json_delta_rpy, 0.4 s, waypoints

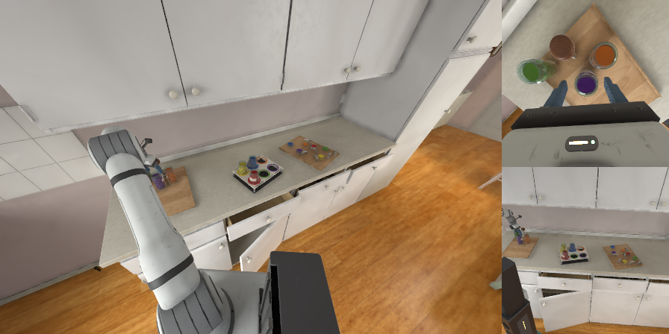R 485 -575 136, -5 -25 -97, -99 14 1, 70. Base. Head -87 41. Camera -72 66 742, 4 -75 -65, -100 -5 0

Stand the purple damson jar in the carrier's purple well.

{"arm": {"position": {"x": -0.7, "y": 1.7, "z": -51.9}}, "base": {"forward": -0.3, "left": 0.0, "turn_left": 0.0}}
